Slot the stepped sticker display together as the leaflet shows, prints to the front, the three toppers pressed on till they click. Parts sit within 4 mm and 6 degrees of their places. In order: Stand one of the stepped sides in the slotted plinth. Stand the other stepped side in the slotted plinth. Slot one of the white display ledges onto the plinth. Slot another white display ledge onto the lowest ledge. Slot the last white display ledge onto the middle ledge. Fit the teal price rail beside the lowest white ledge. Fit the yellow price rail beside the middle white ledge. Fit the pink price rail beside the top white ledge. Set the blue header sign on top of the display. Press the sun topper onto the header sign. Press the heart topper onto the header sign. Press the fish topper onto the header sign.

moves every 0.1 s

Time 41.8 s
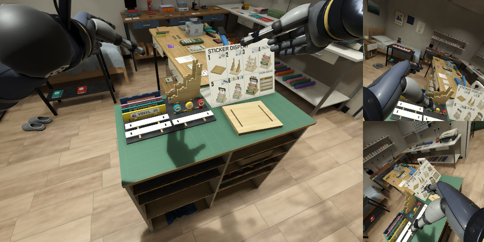C544 R542529343440554559575513565096t515488623i521606624m504606625r487607622l472604602e622536281 L466532352553549569571519432096t515512623i521394624m504394625r487393622l472396602e390556302 E502545

hold
B503500495
B510500482
B519499464
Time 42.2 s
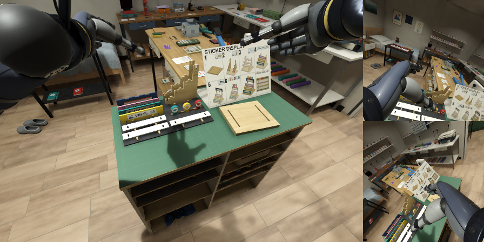C544 R542529343440554559575512565096t515488623i521606624m504606625r487607622l472604602e621536283 L466532352553549570571519432096t515512623i521394624m504394625r487393622l472396602e390556301 E502545

R503502503 L503501504 B528499449
B534498440
B537498435
B536498434
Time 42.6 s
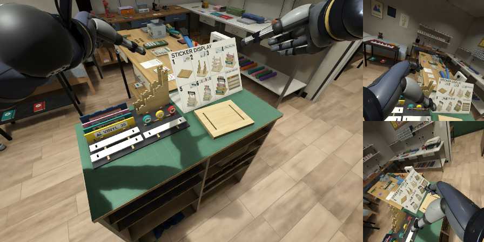C544 R543529343440554559575513565096t515488623i521606624m504606625r487607622l472604602e620536281 L467533352553549569571519432096t515512623i521394624m504394625r487393622l472396602e389556297 E502545

B532498441
B526499452
B518499468
B509500485
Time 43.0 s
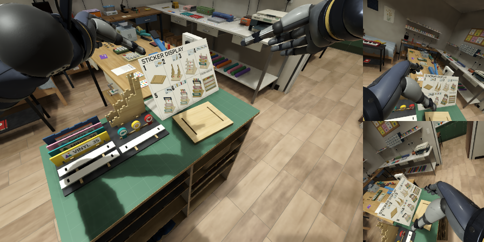C544 R543530343440554559575513565096t515488623i521606624m504606625r487607622l472604602e621536280 L466533352552550569571519432096t515512623i521394624m504394625r487393622l472396602e390556300 E502545

R497498498 L497499497 B502500502
B500500517
B500500530
R498500501 L498501500 B500500542
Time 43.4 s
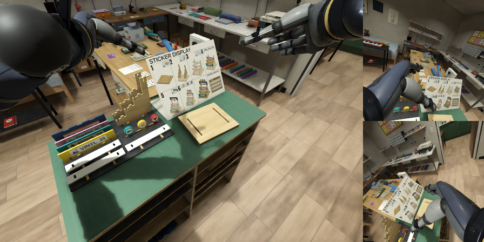C544 R542529343440554559575513565096t515488623i521606624m504606625r487607622l472604602e622536279 L466532352552549569571519432096t515512623i521394624m504394625r487393622l472396602e392556305 E502545

B500500554
L498500500 B500500563
R498499499 B500500569
B500500573
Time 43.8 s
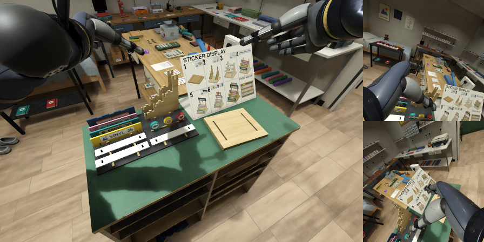C544 R542529344440554559575513565096t515488623i521606624m504606625r487607622l472604602e623536278 L466532352553549569571519432096t515512623i521394624m504394625r487393622l472396602e393556305 E502545

R499500499 L499500499 B500500575
B500500575
B500500572
B500500567
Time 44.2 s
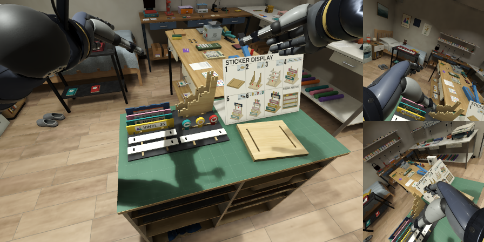C544 R542529343440554559575513565096t515488623i521606624m504606625r487607622l472604602e623536278 L466533352553549569571519432096t515512623i521394624m504394625r487393622l472396602e392556304 E502545

B500500559
B500500550
L502500500 B500500538
R502500500 B500500526
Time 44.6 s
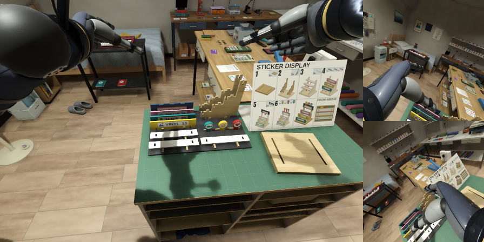C544 R542529343440554559575513565096t515488623i521606624m504606625r487607622l472604602e622536280 L466533352553549569571519432096t515512623i521394624m504394625r487393622l472396602e391556303 E502545

B500500512
R503500499 L503499500
hold
hold
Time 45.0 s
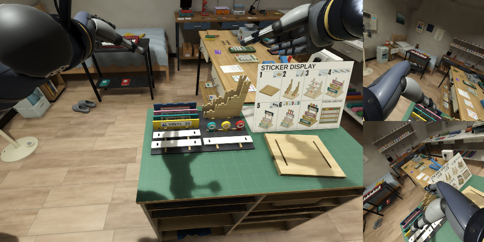C544 R542529343440554559575513565096t515488623i521606624m504606625r487607622l472604602e621536281 L466532352553549569571519432096t515512623i521394624m504394625r487393622l472396602e390556302 E502545

L499500500
hold
hold
hold
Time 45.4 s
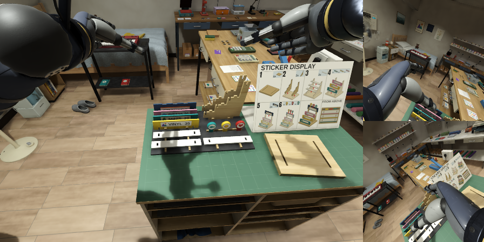C544 R543529343440554559575513565096t515488623i521606624m504606625r487607622l472604602e622536281 L466532352553549569571519432096t515512623i521394624m504394625r487393622l472396602e391556302 E502545

hold
E496499
E477496
E449491
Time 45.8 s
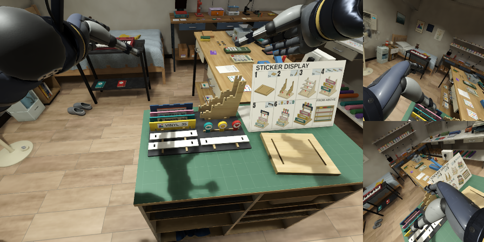C544 R537529345437554556572513568096t515488623i521606624m504606625r487607622l472604602e619537286 L460533350549549572574519436096t515512623i521394624m504394625r487393622l472396602e387556297 E499544

E426488
E422487
E441490
hold
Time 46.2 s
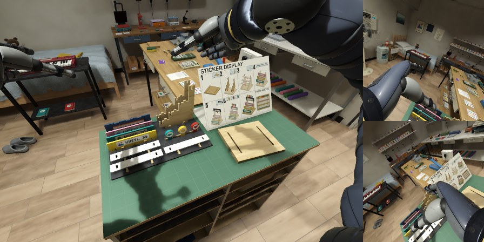C541 R502530351423554535549513586096t515488623i521606624m504606625r487607622l472604602e598538319 L427534333526549583590519460096t515512623i521394624m504394625r487393622l472396602e373557261 E482542

hold
hold
hold
hold
hold
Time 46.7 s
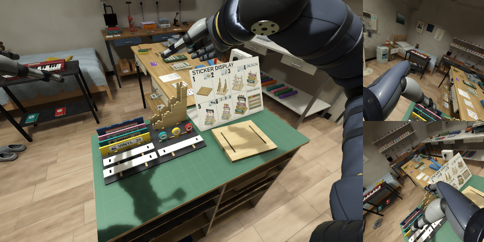C541 R499530351423554533546513588096t515488623i521606624m504606625r487607622l472604602e595538321 L424534331524549584591519463096t515512623i521394624m504394625r487393622l472396602e372557257 E480541

L495503491497500498500
L488507480493500496500
L481510470490500494500e485494467
L477512464487500493500e481489455
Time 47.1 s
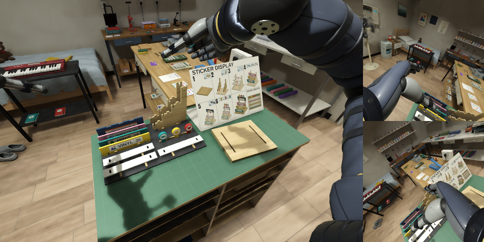C541 R499530351422554533546513588096t515488623i521606624m504606625r487607622l472604602e595538321 L419537322527557578592509462096t515512623i521394624m504394625r487393622l472396602e368556249 E480541

L476512461486500492500
L476513461486500492500
L476514462486501493500
L477514463486501493500
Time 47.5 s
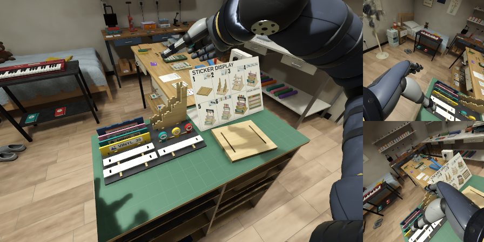C541 R499530351422554533546513588096t515488623i521606624m504606625r487607622l472604602e595538321 L408544305535568565592490461096t515512623i521394624m504394625r487393622l472396602e362556228 E480541

L476513462486500492500
L476513462485500492500
L476514462485500493500
L477514464486500493500
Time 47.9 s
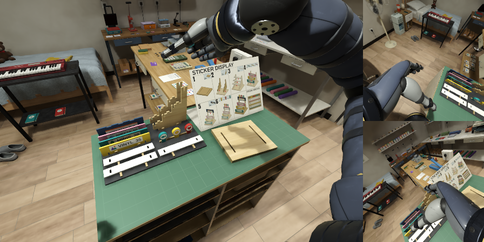C541 R499530351422554533546513588096t515488623i521606624m504606625r487607622l472604602e595538321 L398550288543576549590472466096t515512623i521394624m504394625r487393622l472396602e363554204 E480541

L482511471489500494500
L487507479492500495500
L493504489
hold
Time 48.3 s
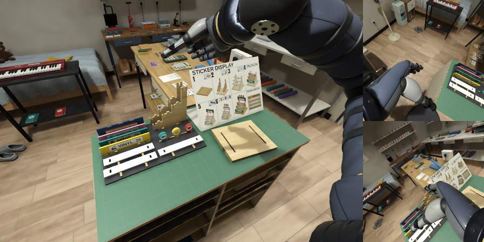C541 R499530351422554533546513588096t515488623i521606624m504606625r487607622l472604602e595538321 L393553280547577542588464469096t515512623i521394624m504394625r487393622l472396602e367550189 E480541

hold
hold
L500500500
R499500499
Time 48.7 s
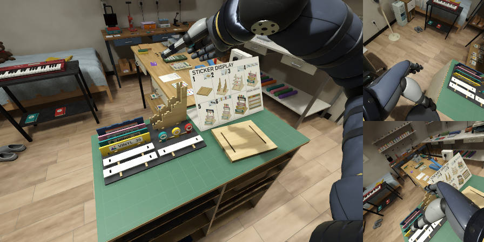C541 R499530351422554533546513588096t515488623i521606624m504606625r487607622l472604602e595538321 L394553280547577542588464468096t515512623i521394624m504394625r487393622l472396602e367550189 E480541

R497502498498499501500
R493504497495497503500
R489505496493495504500e500502501
R485507494490494506500e500499500
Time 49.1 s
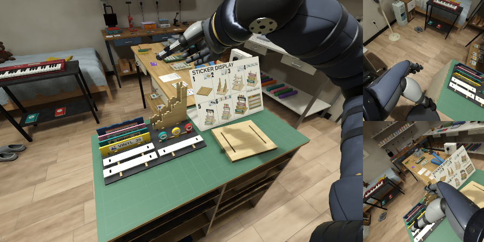C541 R495532349418552525541522589096t515488623i521606624m504606625r487607622l472604602e595538322 L394553280547578542588464469096t515512623i521394624m504394625r487393622l472396602e367550189 E480541

R482507492488493508500e499501501
R479507489485492509500e497503503
R477506486482491511500e498502502
R475503484479491513500e498501502
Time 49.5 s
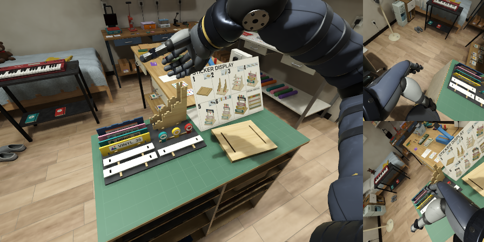C541 R485535343409542503525548584096t515488623i521606624m504606625r487607622l472604602e594539323 L393553280547578542588464469096t515512623i521394624m504394625r487393622l472396602e367550189 E480541

R475500483476491515500e497504503
R474496482474492517500e496503503
R474490483471493520500e496504503
R475483486468494521500e495505504
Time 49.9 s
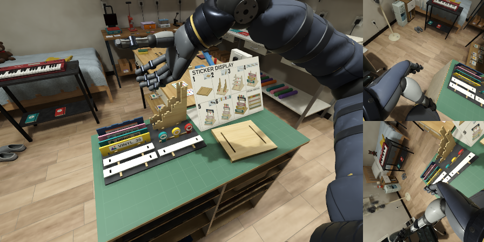C541 R473531335403512480498581558096t515488623i521606624m504606625r487607622l472604602e592540324 L394553280547578542588464469096t515512623i521394624m504394625r487393622l472396602e367550189 E480541

R477477490464495523500e494505504
R479471497462498524500e495505504
R483465506459500526500e494506504
R487462517457502527500e494506504
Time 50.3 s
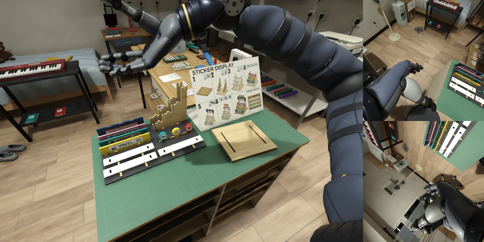C541 R465515335408464485463593505096t515488623i521606624m504606625r487607622l472604602e589542326 L394553280547578542588464469096t515512623i521394624m504394625r487393622l472396602e367550189 E480541

R492462530455505527500e494506504
R497464543453508526500e494506504
R503470556451510526500e493505504
R508478568450512527500e494508504
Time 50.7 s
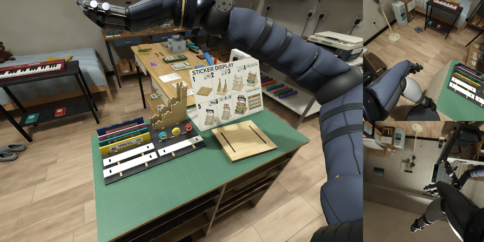C541 R465500357430437533429556457096t515488623i521606624m504606625r487607622l472604602e587544328 L394553280547578542588464469096t515512623i521394624m504394625r487393622l472396602e367550189 E480541

R513489578450515527500e491507505
R517500581451517526500
R518508577454519524500
R517513568460520523500
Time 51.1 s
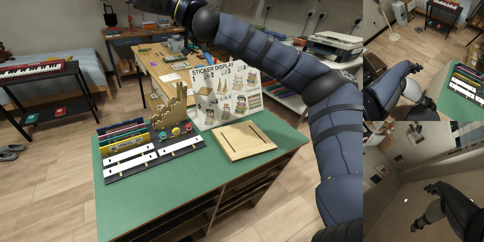C541 R474501393467460585408492461096t515488623i521606624m504606625r487607622l472604602e582547330 L393553280547578542588464469096t515512623i521394624m504394625r487393622l472396602e367550189 E480541

R515515557465521521500
R514519547468521519500
R513522539471520517500
R512527531472520516500e477500506
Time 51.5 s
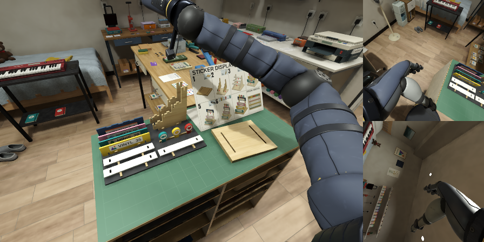C541 R481511413502500600410456502096t515488623i521606624m504606625r487607622l472604602e572548334 L394553280547578542588464469096t515512623i521394624m504394625r487393622l472396602e367550189 E480541

R511531524473519514500
R510534517474519513500
R509537511475518511500
R508537505476517509500
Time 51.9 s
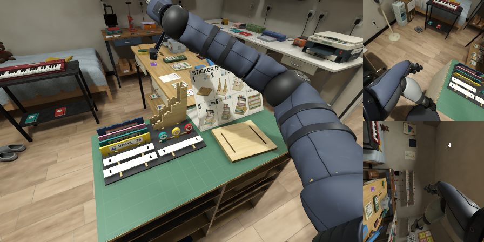C541 R486529419524540588425450543096t515488623i521606624m504606625r487607622l472604602e563549336 L394553280547578542588464469096t515512623i521394624m504394625r487393622l472396602e367550188 E480541

R507536500478517508500
R506535495479516506500
R504532492481514505500
R503528489483512504500
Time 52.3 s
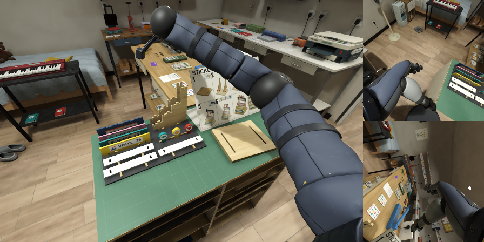C541 R489545416537566565443461572096t515488623i521606624m504606625r487607622l472604602e554551337 L394553280547578542588464469096t515512623i521394624m504394625r487393622l472396602e367550188 E480541

R503525488484511503500e488498500
R503521488486510502500
R502517489489509501500
R501515490491507501500
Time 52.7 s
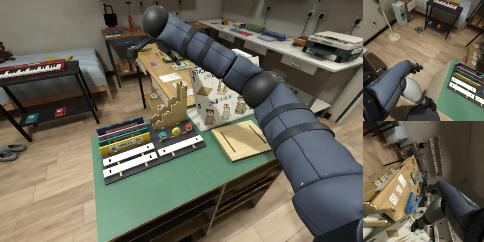C541 R490554411542578546455474586096t515488623i521606624m504606625r487607622l472604602e550551337 L393553280547578542588464469096t515512623i521394624m504394625r487393622l472396602e367550189 E480541

R501511491493505500500
R501507494495504500500
R501504496497502500500
hold
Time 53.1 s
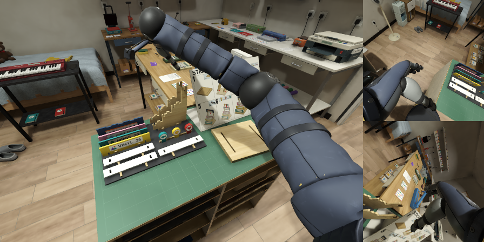C541 R490557408544581539459480589096t515488623i521606624m504606625r487607622l472604602e548551337 L394553280547577542588464469096t515512623i521394624m504394625r487393622l472396602e367550189 E480541

hold
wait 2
Ri501500500r500494501l500499501
Ri502500500m501500500r500467498l502482507
Rm502500500r502438474l505451500
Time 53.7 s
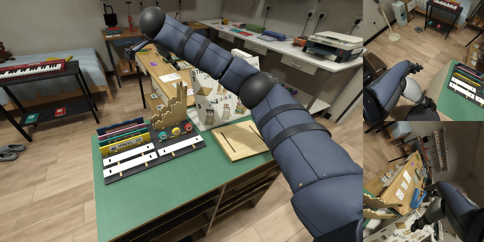C541 R490557408544581539459480589096t515488623i522605624m504606625r487585622l473593607e548551337 L394553280547578542588464469096t515512623i521394624m504394625r487393622l472396602e367550189 E480541

Ri502500500m502500500r502445453l507437474
Rr503469452l505456454
Rl503484459
Rr500499491l500500480
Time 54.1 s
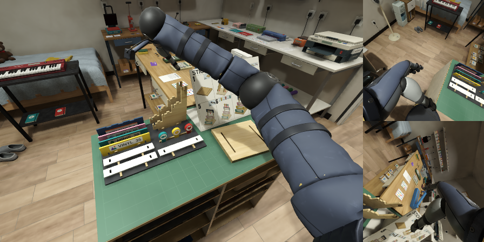C541 R490557408544581539459480589096t515488623i524605624m506606625r490540571l478538564e548551337 L393553280547578542588464469096t515512623i521394624m504394625r487393622l472396602e367550189 E480541

Rl501500496
R499505499499500500500t500507501i500490501m500492500r500501496l500500497
R498516498497500499500t500512501i500485501m500488500
R496530496496500499500t500512501i500486500m500488500l500501498
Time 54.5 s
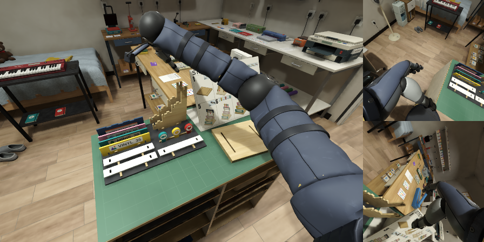C541 R490561407545582536459483589083t515497624i524593626m506597625r490540567l478539560e547552337 L393553280547577542588464469096t515512623i521394624m504394625r487393622l472396602e367550189 E480541

R494543494494501498500t500513500i500489500m500488500
R494550493493501498500t500512500i500488500m500488500
R493552493493500498500t500513500i500487500m500488500e496521499
R493551493493500498500t500512500i500488500m500488500e496519498
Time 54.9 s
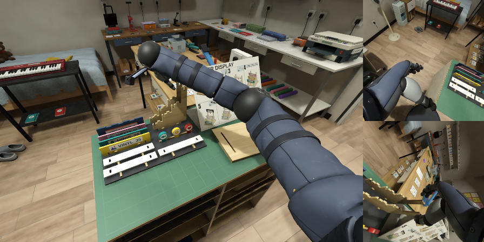C541 R487583404547584528459493591054t515511624i524578625m506583625r490540567l478539559e546561336 L394553280547578542588464469096t515512623i521394624m504394625r487393622l472396602e367550189 E480541

R494550493493500497500t500511500i500488500m500488500
R496543494495500498500t500510500i500488500m500488500
R497531496497500499500t500509500i500489500m500488500
R498519498t500510500i500494500m500489500
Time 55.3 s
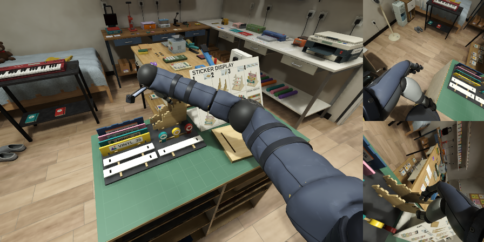C541 R485599402550584522459500591027t515524624i524564626m506567626r490540567l478539559e544569335 L394553280547578542588464469096t515512623i521394624m504394625r487393622l472396602e367550188 E480541

R500511499t500509500i500497500m500495500
R501506500t500504500m500497500
Rt500500499i500499500
Rt500504499i499497499m500496499r500500499l500500499
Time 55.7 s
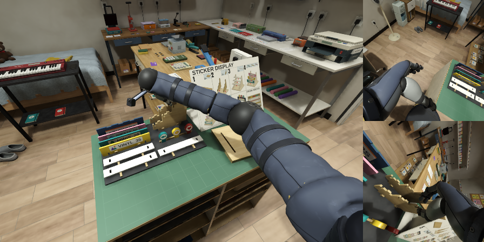C541 R485602402550584522459500591018t515529624i524562626m506563626r490540567l478539559e544571335 L393553280547578542588464469096t515512623i521394624m504394625r487393622l472396602e367550188 E480541

Rt500502500i499500500m500499500l501500500
Rt500504499i500498499m500498499
Rt500500501i501501500m500501500
hold
Rt500499501
hold
R501503500
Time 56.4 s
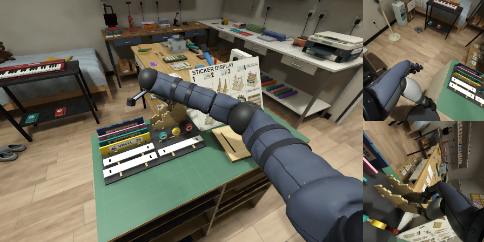C541 R485602402550584522459500591015t515531625i524562625m506562625r490540566l479539559e544571335 L393553280547578542588464469096t515512623i521394624m504394625r487393622l472396602e367550188 E480541

R504510502
R507516503500499501500
R509518504
R510518504
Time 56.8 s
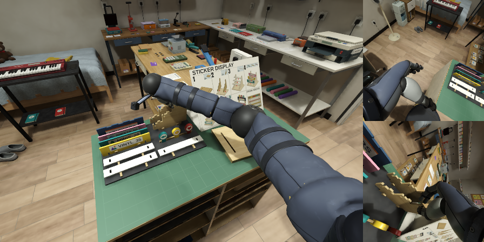C541 R488607403549584523458500591015t515531625i524562625m506562625r490540566l479539559e547574334 L394553280547577542588464469096t515512623i521394624m504394625r487393622l472396602e367550188 E480541

R509515504
R506511502
R503505501
hold
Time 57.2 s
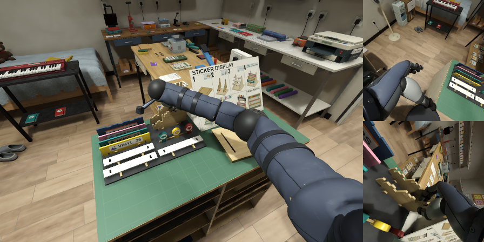C541 R491612404549584523458500591015t515531625i524562625m506562625r490540566l479539559e549577334 L393553280547578542588464469096t515512623i521394624m504394625r487393622l472396602e367550188 E480541

hold
Rt500506499i500496500m500496500
hold
Rt500505500i500496500m500496500
Rt500503500i500496500m500496500
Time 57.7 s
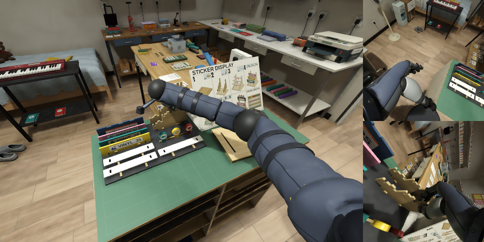C541 R491612404549584523458500591006t515537624i524558625m506558625r490540566l479539559e549577334 L394553280547578542588464469096t515512623i521394624m504394625r487393622l472396602e367550188 E480541

Rt500503500i500496500m500496500
Rt500504500i499495500m500495500
Rt500502500i499499500m500499500
Rt501508497i499498498m500498498r500500499l500500499
